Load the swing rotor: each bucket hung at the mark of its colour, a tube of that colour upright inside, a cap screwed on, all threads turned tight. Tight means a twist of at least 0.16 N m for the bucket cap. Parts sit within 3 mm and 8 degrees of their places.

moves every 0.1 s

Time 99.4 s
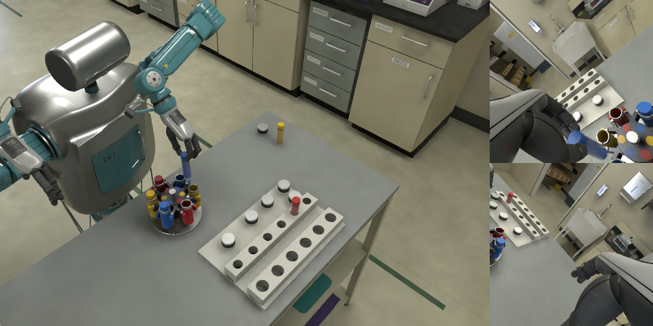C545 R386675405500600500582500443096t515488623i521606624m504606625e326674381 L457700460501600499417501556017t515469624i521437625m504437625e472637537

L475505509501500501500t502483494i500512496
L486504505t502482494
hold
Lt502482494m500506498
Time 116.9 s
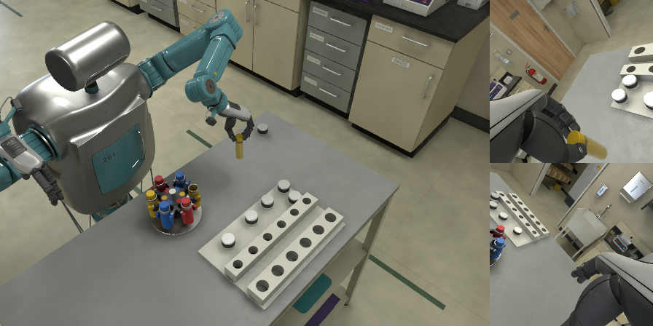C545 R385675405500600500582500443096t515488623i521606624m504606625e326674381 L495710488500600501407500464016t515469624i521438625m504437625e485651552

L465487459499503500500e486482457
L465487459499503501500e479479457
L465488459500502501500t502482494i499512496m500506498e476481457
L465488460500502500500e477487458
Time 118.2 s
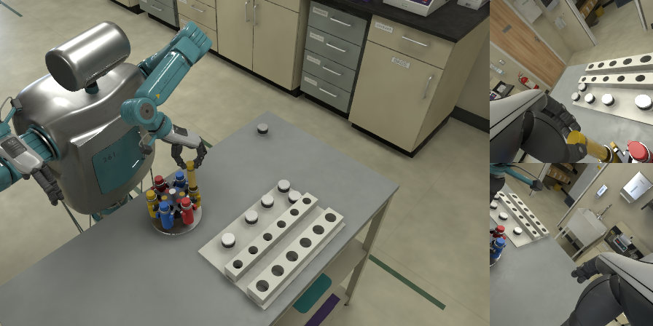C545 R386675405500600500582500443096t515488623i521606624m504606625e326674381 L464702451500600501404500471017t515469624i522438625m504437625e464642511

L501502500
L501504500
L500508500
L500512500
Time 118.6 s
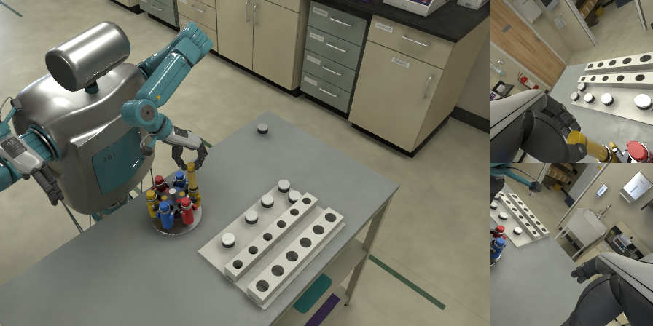C545 R386675405500600500582500443096t515488623i521606624m504606625e326674381 L464703451500600500404500471017t515469624i522438625m504437625e464642510

L500521500t502484495i499511496
L500530500
L500535500
L500534500e511521490
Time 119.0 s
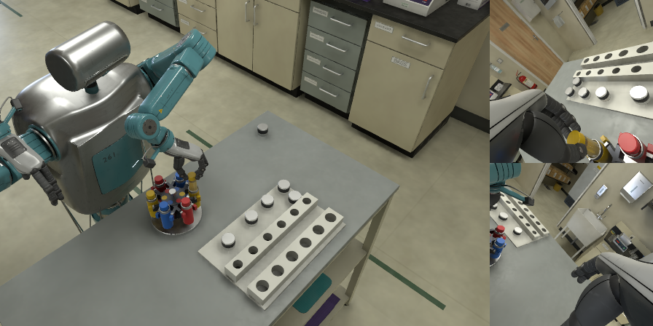C545 R386675405500600500582500443096t515488623i521606624m504606625e326674381 L464715451500600500404500471017t515469624i522438625m504437625e467647508

L499525500e511520492
L500516500e506512495
L500508500
hold
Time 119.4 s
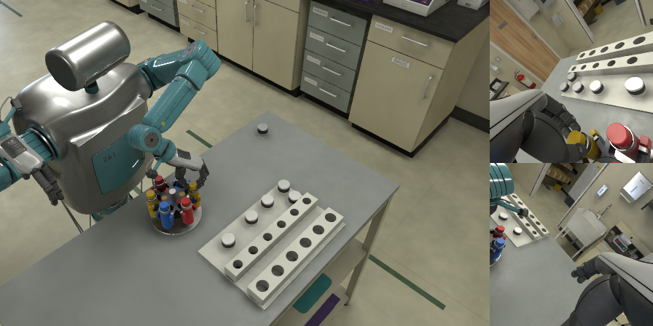C545 R386675405500600500582500443096t515488623i521606624m504606625e325674381 L464723451500600500404500472017t515469624i522438625m504437625e470653505

L500501500
hold
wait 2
Lt501491498i499506499m500503499
Lt499500500i500501500m500501500
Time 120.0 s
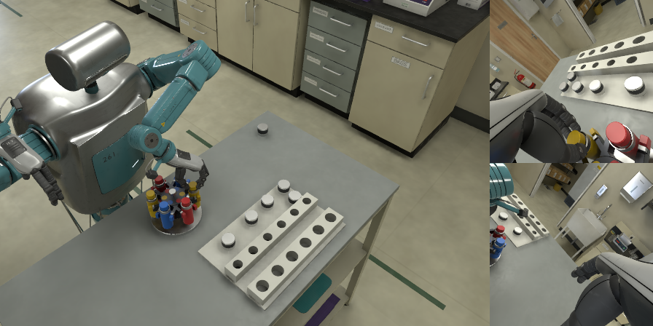C545 R386675405500600500582500443096t515488623i521606624m504606625e325674381 L464723451500600500404500472017t515469624i521437625m504437625e470653505

Lt500501500i500499500m500499500
Lt500501500i500498500m500498500
Lt500501500i500498500m500497500
Lt500502500i500497500m500497500
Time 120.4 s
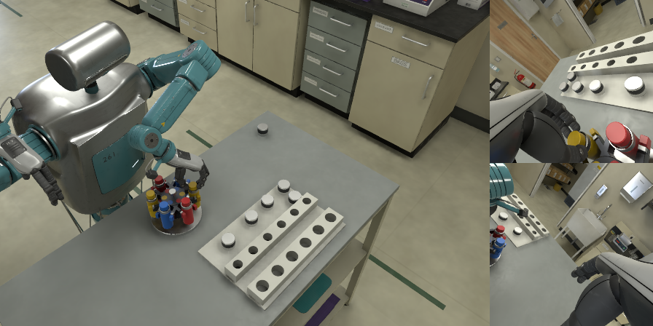C545 R386675405500600500582500443096t515488623i521606624m504606625e325674381 L464723451500600500404500472022t515471624i522435626m504434625e470653505

Lt500506500i500494500m500494500
Li500494500
hold
Lt501502500
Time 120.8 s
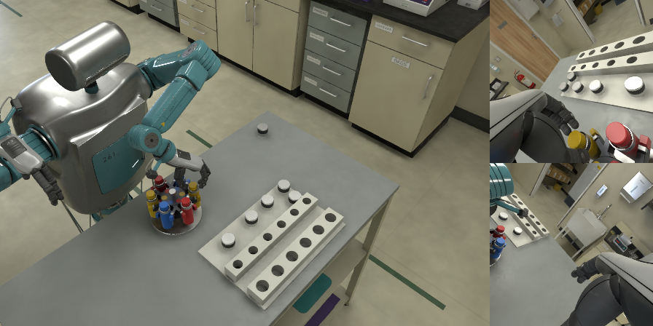C545 R385675405500600500582500443096t515488623i521606624m504606625e325674381 L464723451500600500404500472034t515477624i522429625m504428625e470653505

hold
hold
L501493499
L503481499
L514480497t500506500i499495500m500495500
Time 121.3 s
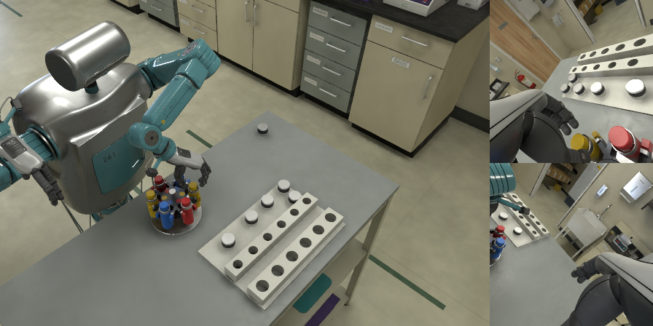C545 R386675405500600500582500443096t515488623i521606624m504606625e325674381 L464720451500600500404500472034t515478624i522429625m504428625e469651506

L532491493t500507500i499493500m500493500
L546506489
L551517487
L550523488e512519499
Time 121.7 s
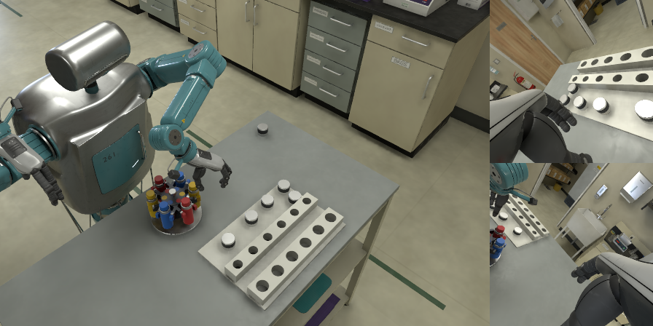C545 R386675405500600500582500443096t515488623i521606624m504606625e325674381 L481720447500600501404500471047t515484624i521422626m504422625e474656508

L548527489e509519497
L545529489499501500500
L542531489
L534528491
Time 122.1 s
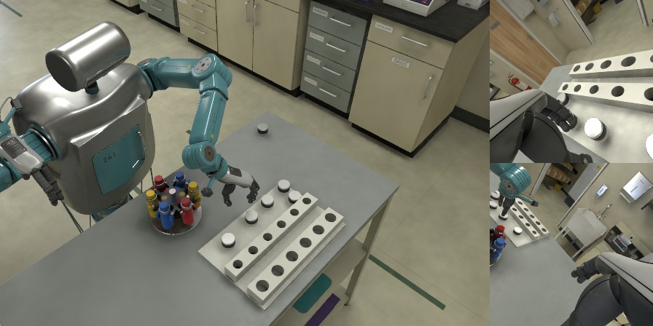C545 R386675405500600500582500443096t515488623i521606624m504606625e326674381 L501732442499600501404499472048t515484624i521422626m504421625e478666506

L523524494
L512517496
L505509499
hold
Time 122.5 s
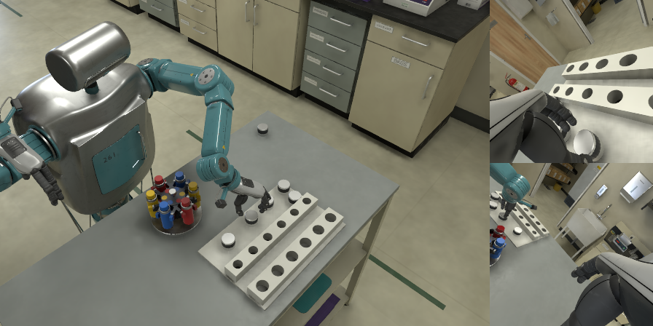C545 R386675405500600500582500443096t515488623i521606624m504606625e326674381 L507740441499600500404499472048t515484624i521422626m504421625e479672504

L500500500
hold
L500504500
L500510500e503510499
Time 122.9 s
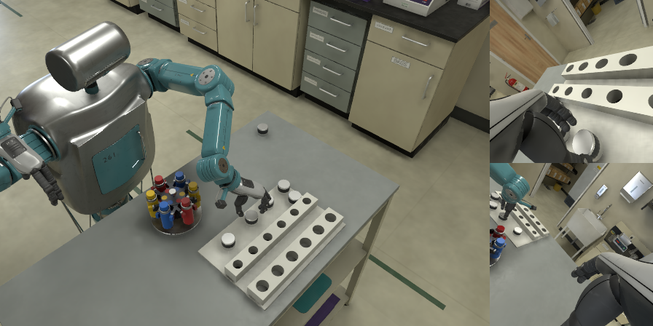C545 R385675405500600500582500443096t515488623i521606624m504606625e326674381 L507741441500600500404500472048t515484624i521422625m504421625e479672504

L500514500t500494500i500506500m500506500e504513500
L500512500i500511500m500511500e503510501
L499508500i500505500m500505500
Lt500496500i500505500m500505500
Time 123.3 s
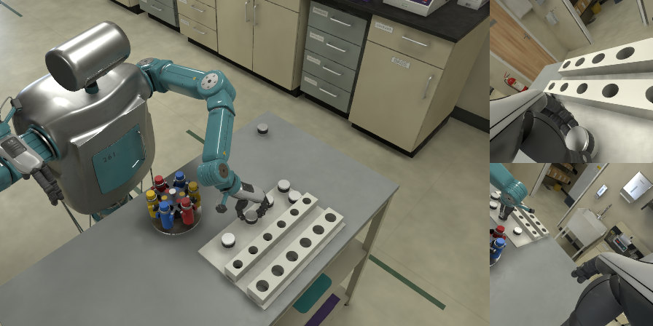C545 R385675405500600500582500443096t515488623i521606624m504606625e326674381 L507745441500600500404500472036t515480624i521428626m504429625e480676504

L499502500t500495499i500504499m500501499
Lt501484497i500512497m500505498
L500501500t502474493i500517495m500508497
Lt502473492i499518495
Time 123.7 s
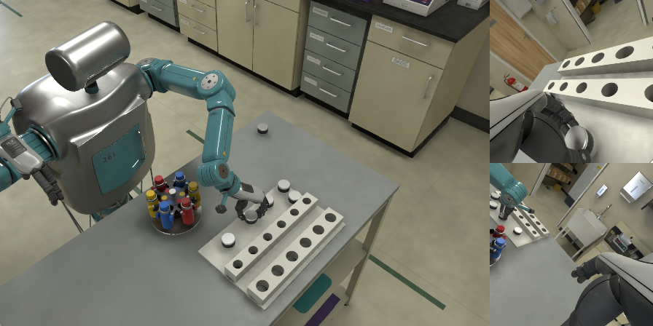C545 R385675405500600500582500443096t515488623i521606624m504606625e326674381 L507745441500600500404500472032t515477624i521431625m504430625e480676504

L500500500t502472491i499519494m501510497
L500499500t502474492
L499493500500499500500t502475493i499518495
L496483500500498500500t502476493i499517495m500509497
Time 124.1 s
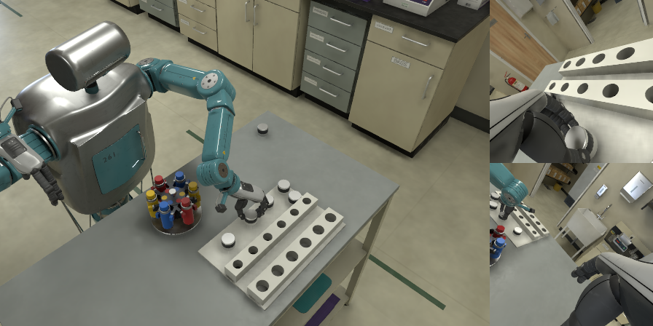C545 R386675405500600500582500443096t515488623i521606624m504606625e326674381 L507743441500600500404500471032t515477624i521431625m504431625e480676504

L487474499500495499500t502478494i499516496m500508498
L476469498500493500500t502480494i500514496m500507498
L467467497500491500500t502481495
L463467497500489500500t502483496i499513497m500506498e487490489
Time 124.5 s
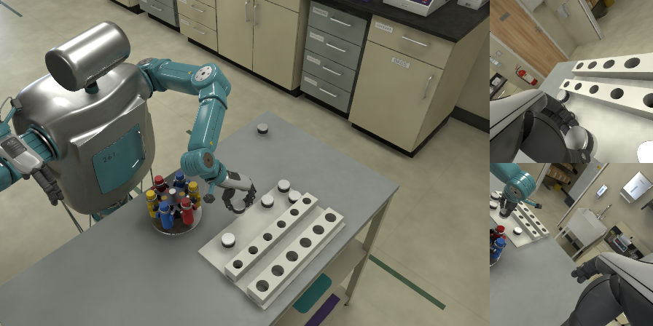C545 R386675405500600500582500443096t515488623i521606624m504606625e326674381 L496730440500600499408500461032t515478624i522431625m504430625e477669502

L460469496500489500500i499512497e489500488
L460470496500489500500e487502484
L459472496501489501500e482496485
Re499500500 L458473496501488501500t501482496e474483484
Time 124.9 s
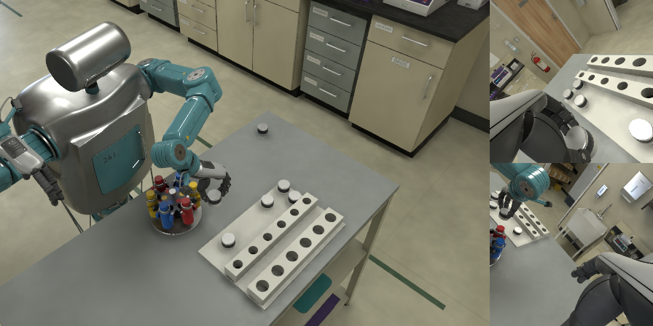C545 R386675405500600500582500443096t515488623i521606624m504606625e326674381 L478717438500600500416500446032t516478624i521431625m504431625e471668497

L457476497500489500500e468474486
L458482497500490500500e466475487
L465491496500491500500e471485488
L476502497500493500500e482497490
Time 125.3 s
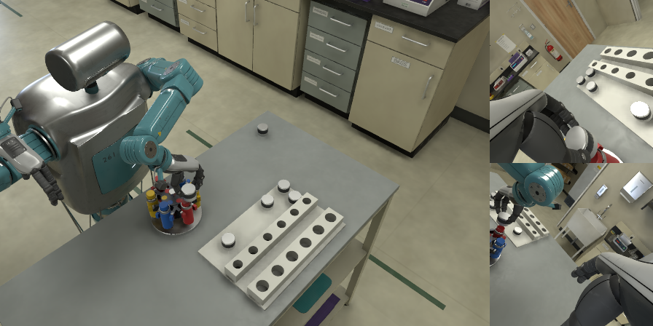C545 R385675405500600500582500443096t515488623i521606624m504606625e326674381 L462711436501600499424500435032t515478624i521431625m504431625e458659491

L486507499500496501500e492502493
hold
hold
hold
